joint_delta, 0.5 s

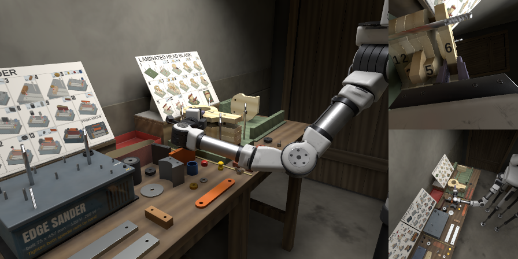R joints -71 43 57 75 56 83 -10, 779 147 947, 39 -92 0, 0 0 100, 18. Torso joints 688. Base. Camera 110 920 1248, 64 -69 -33, -74 -67 -2

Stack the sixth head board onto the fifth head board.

R500499501499501500501515 B500500500
